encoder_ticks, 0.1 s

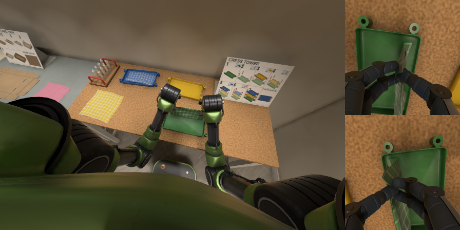R joints -22 4 127 -15 -93 -162, 474 -94 130, 0 0 -100, -100 3 0, 0, tips 0 -17 142, 12 -6 143, -12 -6 143. L joints -21 5 126 -14 -93 -163, 484 98 131, 0 0 -100, 100 3 0, 0, tips 0 1 143, 12 -14 143, -12 -10 147. Torso joints 638. Base. Camera 95 14 775, 45 10 -89, 22 -97 0
1798,2091,3493,1875,989,202,0,0,-17,142,12,-6,143,-12,-6,143,1813,2105,3479,1886,993,192,0,0,1,143,12,-14,143,-12,-10,147,638,0,0,2048

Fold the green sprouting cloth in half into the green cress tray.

1795,2078,3497,1873,998,207,0,0,6,130,12,-23,132,-12,-23,132,1809,2091,3481,1884,1003,197,0,0,-26,124,12,1,137,-12,17,133,638,0,0,2048
